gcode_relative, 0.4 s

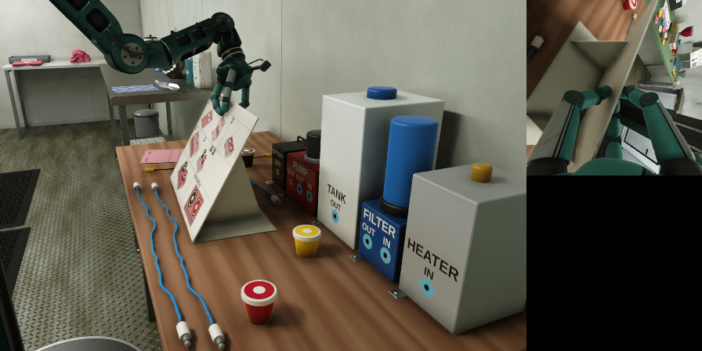R 495 -98 243, -50 -56 -66, -85 16 50, 7, tips 0 -13 153, 9 5 153, -10 6 153. Base. Camera 72 -1056 450, 45 82 -35, 87 -48 0

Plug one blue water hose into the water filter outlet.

G91 G1 X-4.8 Y0.4 Z2.3 A-0.1 B-1.2 C0.0 S0.0
M100 (thumb) 0.0 9.4 -4.8
M100 (index) -11.7 -7.2 -8.3
M100 (middle) 10.9 -7.3 -7.3
